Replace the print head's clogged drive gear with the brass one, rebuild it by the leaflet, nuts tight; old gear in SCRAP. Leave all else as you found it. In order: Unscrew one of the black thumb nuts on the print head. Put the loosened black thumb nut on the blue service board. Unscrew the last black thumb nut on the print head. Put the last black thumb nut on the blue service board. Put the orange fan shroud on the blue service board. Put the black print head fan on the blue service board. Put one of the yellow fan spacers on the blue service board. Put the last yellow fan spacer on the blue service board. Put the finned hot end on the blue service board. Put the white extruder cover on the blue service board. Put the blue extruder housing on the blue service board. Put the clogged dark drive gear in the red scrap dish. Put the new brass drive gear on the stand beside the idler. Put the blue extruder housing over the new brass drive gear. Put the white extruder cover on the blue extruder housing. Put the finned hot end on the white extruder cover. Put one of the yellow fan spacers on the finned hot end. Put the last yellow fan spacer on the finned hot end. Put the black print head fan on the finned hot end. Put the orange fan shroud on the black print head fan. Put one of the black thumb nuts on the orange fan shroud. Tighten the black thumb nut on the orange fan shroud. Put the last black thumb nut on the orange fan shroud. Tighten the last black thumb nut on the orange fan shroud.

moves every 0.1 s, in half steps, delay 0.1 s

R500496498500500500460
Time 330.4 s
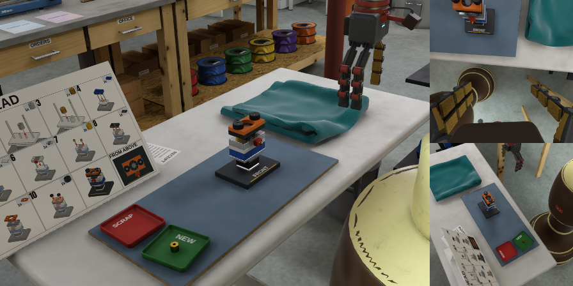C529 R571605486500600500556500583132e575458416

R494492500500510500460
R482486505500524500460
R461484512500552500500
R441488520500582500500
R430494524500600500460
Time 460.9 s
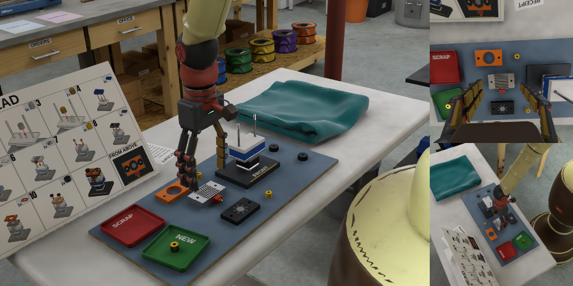C529 R487636475499600501565500576090e527482426

R500400498
R511408511
R530420532
R551440555
R566460572498502500500
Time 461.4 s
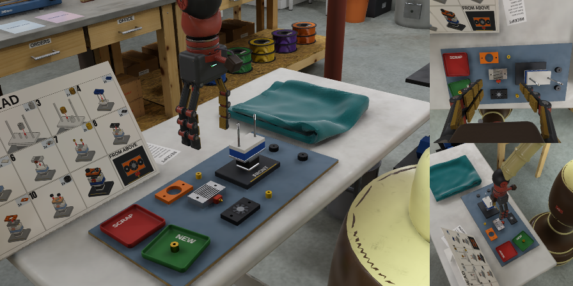C529 R492614481499600501565500576091e537470421

R571480577
R567492574
R558502562
R545510549502502498500
R532512532
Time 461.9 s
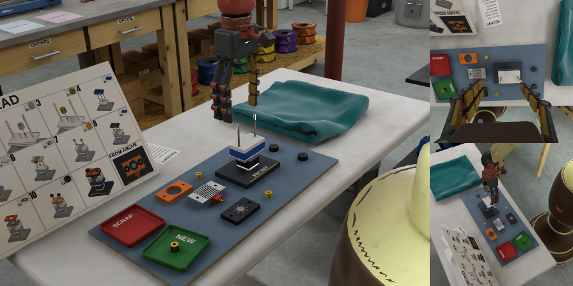C529 R508613499499600500565501576091e544473430

R517512517
R508508504
hold
hold
R502496498
hold
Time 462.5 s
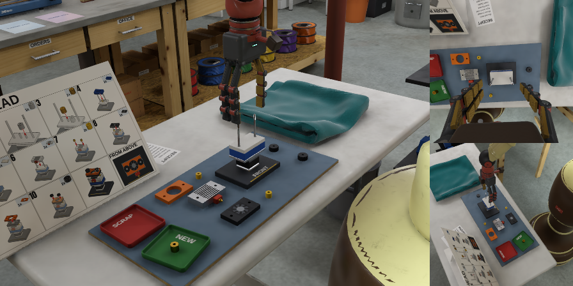C529 R511616501499600501566500575091e545474432

hold
R500514498
R500534498
R500558496
R498566498
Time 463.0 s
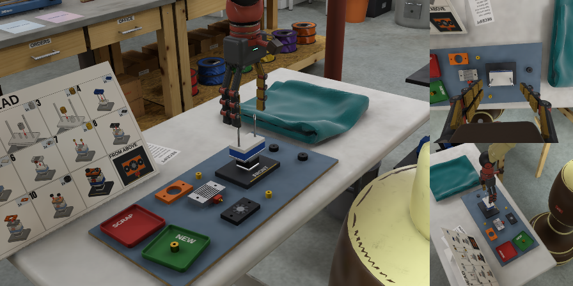C529 R511621501500600500566500575090e543478435

R500562498
R500548498
R502528496
R500512496
hold
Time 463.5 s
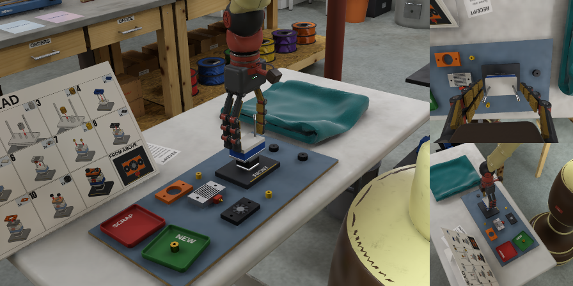C529 R511634501500600500566500575091e541485440

hold
hold
R500496498500500500481
hold
hold
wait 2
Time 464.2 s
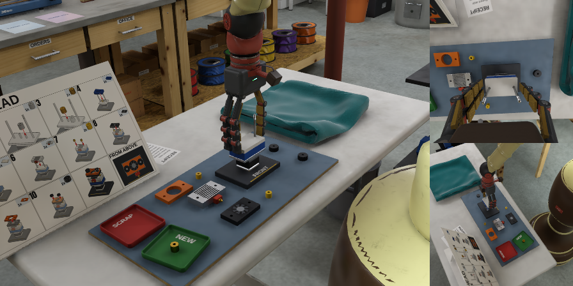C529 R510635501500600500566500575083e541485440

hold
hold
hold
R502492498500500500493
R502484498500500500504
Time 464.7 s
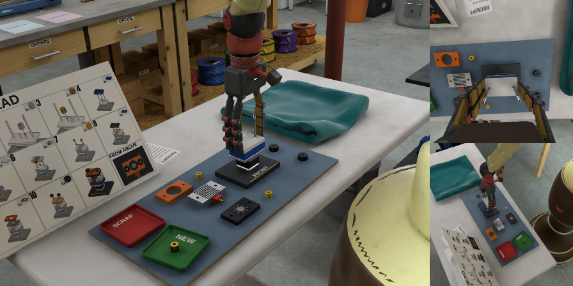C529 R510635501500600500566500575077e541485440

R500468498
R500452496
R500438498
R502434496
R502434496500500500500
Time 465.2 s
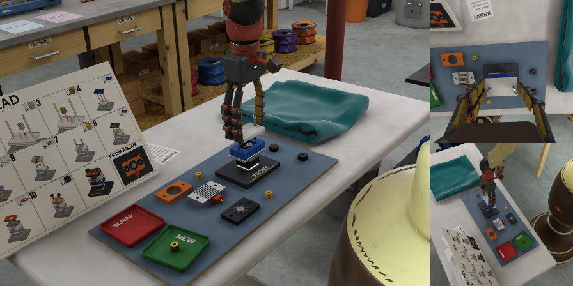C529 R511624501499600501566500575077e543478435

R500436498
R503446516
R505464546
R505488574
R504514590
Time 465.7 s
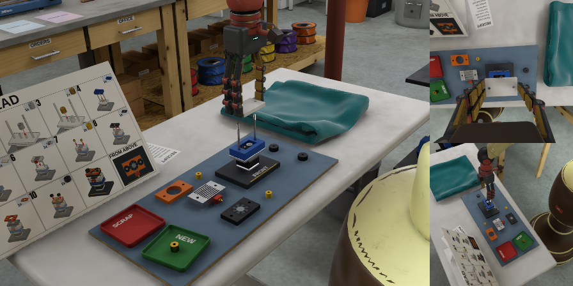C529 R511612507499600500566500575077e545476436

R506534593502498500500
R507546587
R507556575
R506568565
R505578552
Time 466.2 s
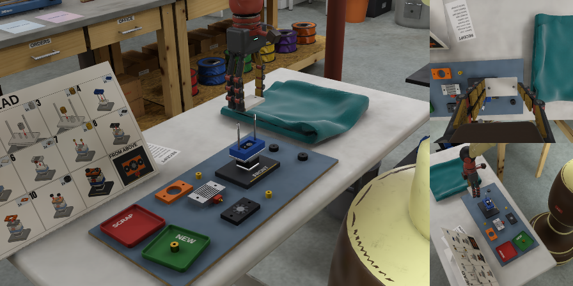C529 R513624530500600500565501576077e544495452

R503584540
R502582526
R501574512
R500558502
R500540496
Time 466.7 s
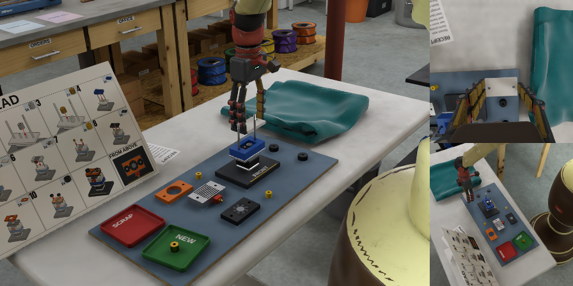C529 R514645539500600500565500576077e542512460

R500526496
R500512498
R500506498
hold
hold
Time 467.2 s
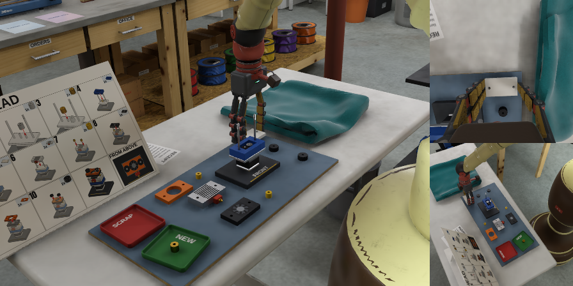C529 R514651539499600501565500576077e542515461

hold
hold
R500502496
R500508498500498500500
R500510498
R500506498
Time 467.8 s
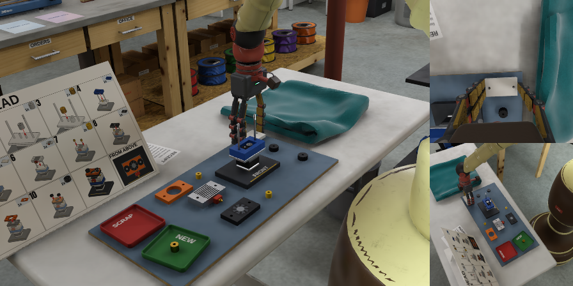C529 R513653539499600501564500576077e542516462

hold
hold
R502500496500500500513
hold
hold
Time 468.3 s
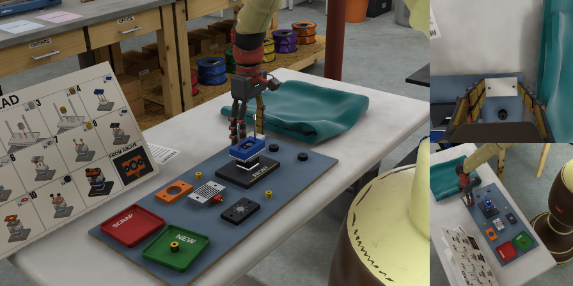C529 R513653539499600501564500576077e542517462

hold
R500498496
hold
hold
hold
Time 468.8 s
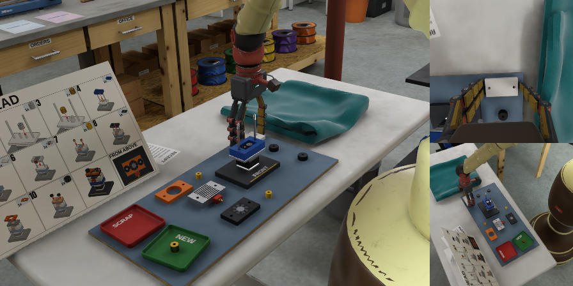C529 R513653539499600501564500576090e542517462

R502492498
R502486498
R500474498
R500462496
R500440496
R501416492
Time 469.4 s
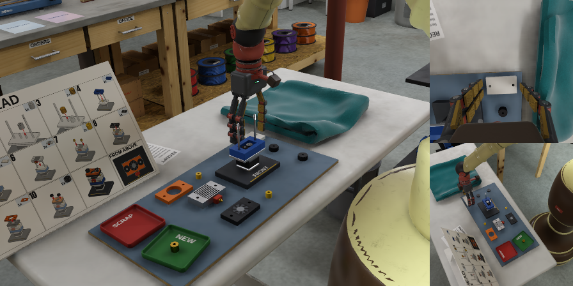C529 R514648539499600501564500576090e542511460

R499400482
R498398468
R499404452498502500500
R498410440
R497424426
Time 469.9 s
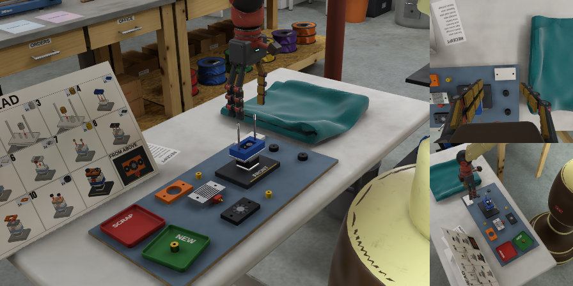C529 R513624532499600501565500576090e545491449

R494440411
R494458403
R494474405
R495490418
R496502434
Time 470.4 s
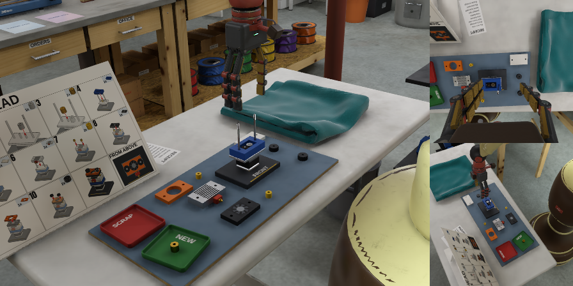C529 R511613509499600501565500576090e546475434

R497510454
R498512472
R501510486
R502502494500502500500
hold
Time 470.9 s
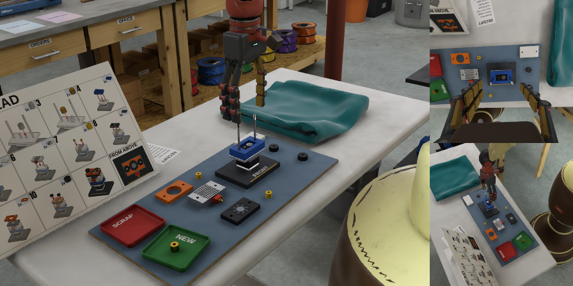C529 R511616501499600500565500576090e545474432

hold
hold
R500510498
R500526498
R500546498
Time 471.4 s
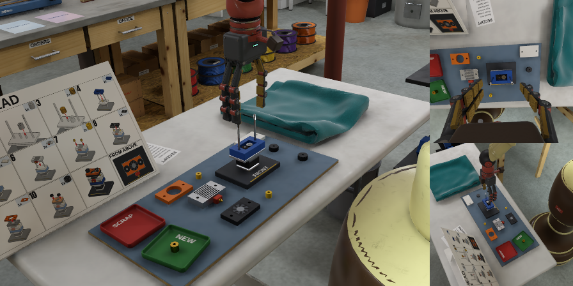C529 R511617501499600500566500575090e544476433

R498558498
R500566496
R500564496
R500552498
R502538498
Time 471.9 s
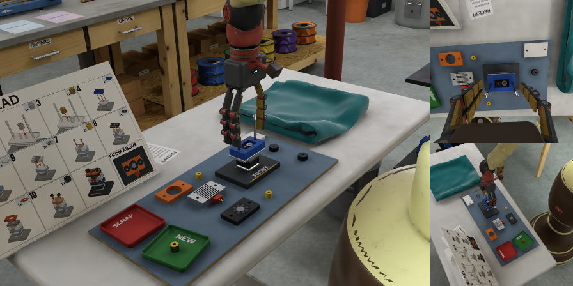C529 R510634501500600500566500575090e541486440

R502522496
R502510496
R500500498
R500498498
hold
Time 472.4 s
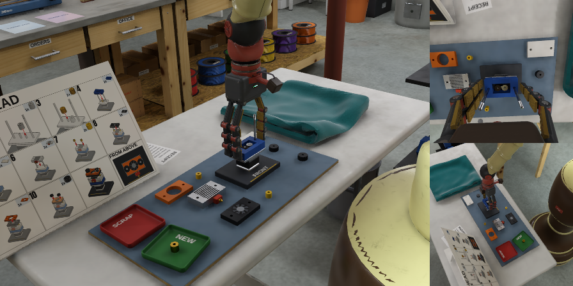C529 R511639501499600500566500575090e540488441

hold
R500496498500500500482
hold
hold
hold
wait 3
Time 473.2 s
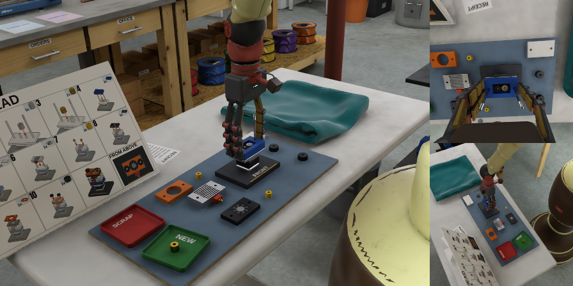C529 R511639501499600500566500575078e540488441

hold
R500494498500500500493
R500484498500500500504
R500470498
R502448496
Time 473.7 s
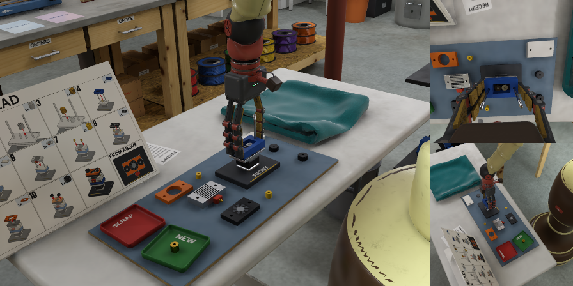C529 R510636501499600500566500575077e541486440

R502432496
R502424496
R500424498
R500424498
R506428494
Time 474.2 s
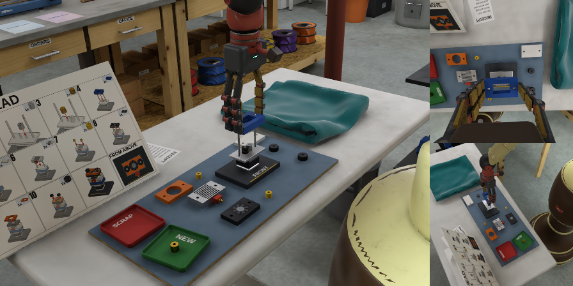C529 R511618501499600501566500575077e544476433

R531456484
R558490474
R576528465500498500500
R576550467
R568572468
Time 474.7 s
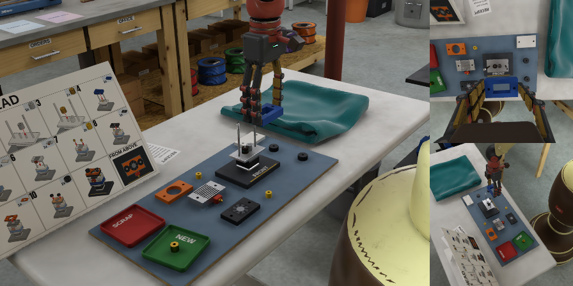C529 R525619495499600501565500576077e552471429

R558582474
R543586479
R531586484
R519578489
R510566495
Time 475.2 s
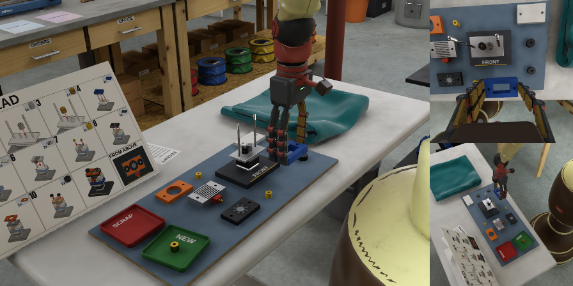C529 R535641491499600500565500576077e553483439

R504546496
R502532496
R500516498
R500508496
R500500498
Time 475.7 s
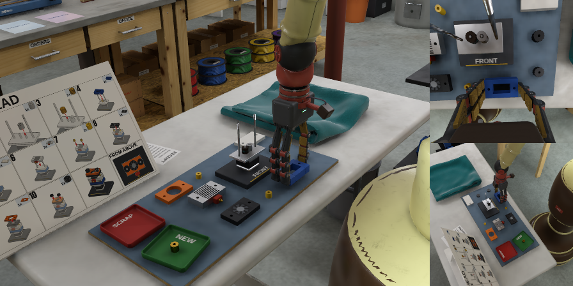C529 R536650491499600501565500576077e552489443

R500498498
hold
hold
R500502498
R500508498
R500510496
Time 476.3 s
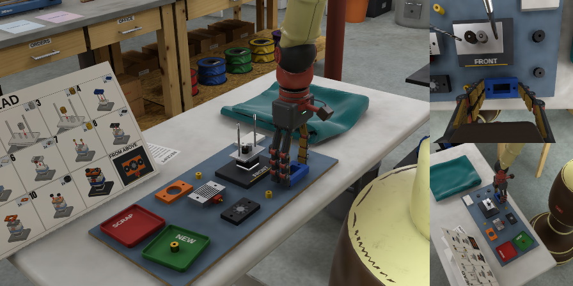C529 R536652491499600501565500576077e552490443

R500506496
hold
R502498498
hold
hold
R500496498
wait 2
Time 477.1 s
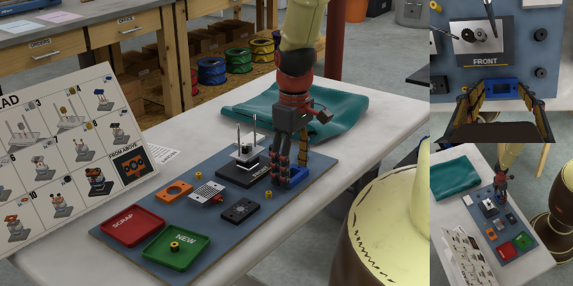C529 R536653491499600500565500576077e551491444

hold
R500496498500500500513
hold
hold
hold
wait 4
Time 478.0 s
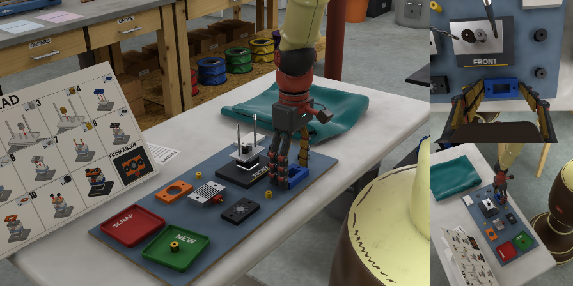C529 R536653491499600500565500576090e551491444

R500494496
R502486496
R502476498
R502470498
R500472498
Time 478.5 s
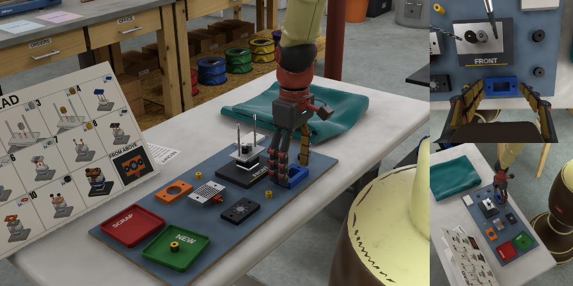C529 R536649490499600500565500576090e552488442

hold
hold
hold
R500496498
R500490498502500500460
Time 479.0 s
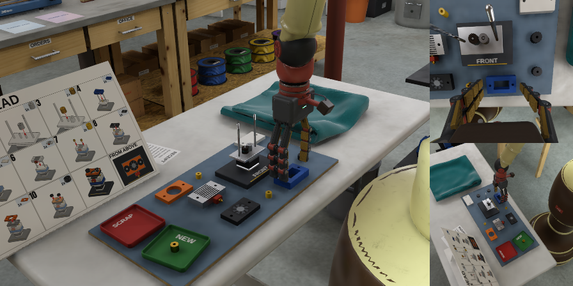C529 R536647491499600500565500576090e552487441

R500478498502500500460
R498460498500500500460
R496432498
R492410499500506500500
R484398503500524500460
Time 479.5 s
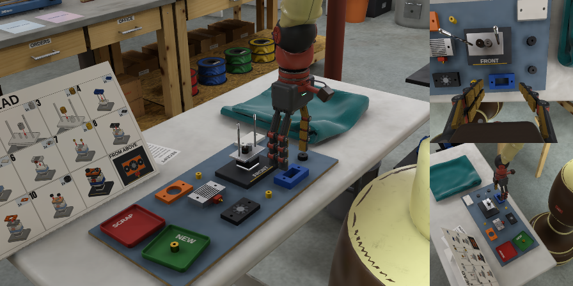C529 R535635491499600501566500575079e554478435

R476398506498550500460
R463404512498578500460
R453416515498598500465
R443432516498606500500
R437448520498604500500
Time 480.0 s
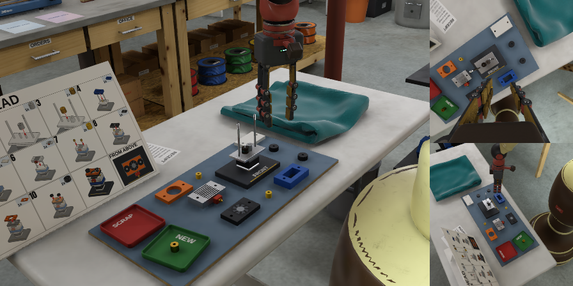C529 R524613494500600501599500515035e552468425

R431472520498596500500
R435496520500584502500
R449520515500568502500
R469530508500548502500
R486526503502530502500
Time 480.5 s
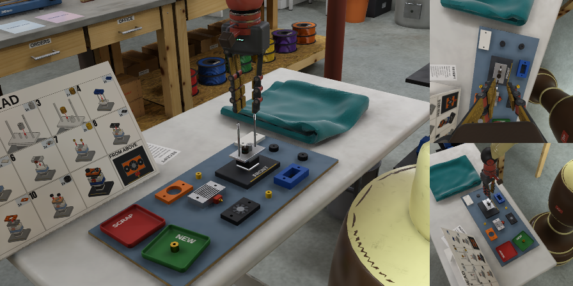C529 R510613499500600500586500449027e545473430

R496514498502516502500
hold
hold
hold
hold
R500510498
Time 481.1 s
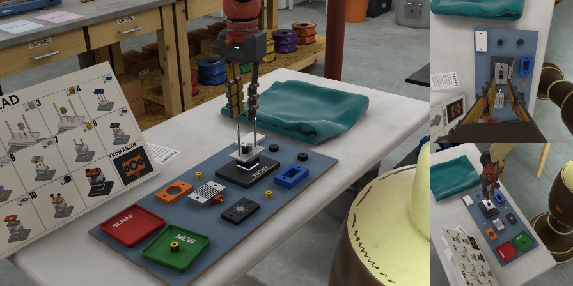C529 R509616499499600501582501443027e544474430

R500526498
R502546498
R500558500
R500564498
R500560496
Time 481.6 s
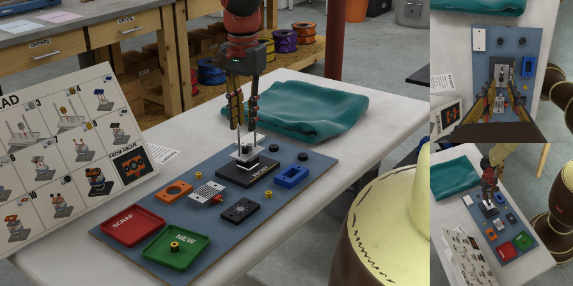C529 R509627500500600500582501443027e542481436

R502550496
R502538496
R500522498
R500510498
hold
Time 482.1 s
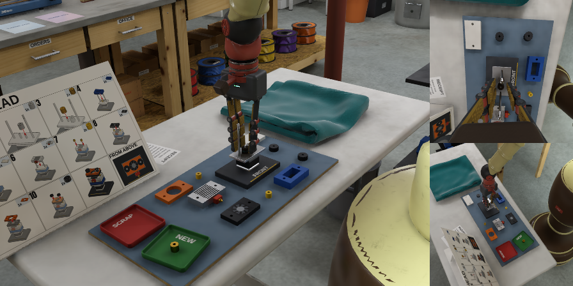C529 R509638500499600501582501443027e540487440

hold
hold
R500496498500500500483
hold
hold
hold
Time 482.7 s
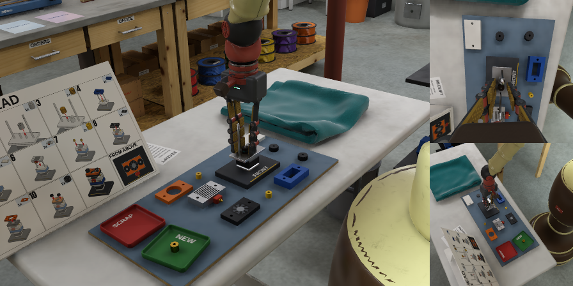C529 R509638500499600501582501443026e540487440

hold
hold
hold
hold
R500492498500500500495
R502482498
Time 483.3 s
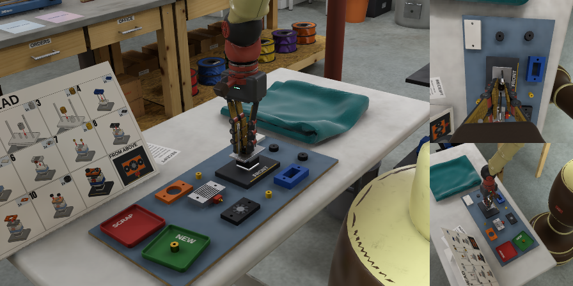C529 R509638500499600501582501443014e540487440

R502464496500504500500
R500444496500508500500
R500432498500512498500
R500428498500514500500
R500430496500512500500
